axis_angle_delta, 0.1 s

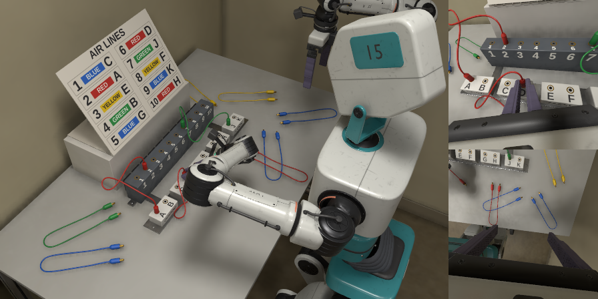R 307 -316 304, 0 0 -100, 0 -100 0, 128. L 558 83 55, 71 20 -67, 27 -96 0, 13. Base. Camera -19 857 1173, 34 -60 -72, -87 -50 1

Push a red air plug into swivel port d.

right position: 0.0 0.0 0.0
left position: 0.0 0.0 0.0; rotation: 0.03 -0.99 -0.14 0.1; gripper: 2.7
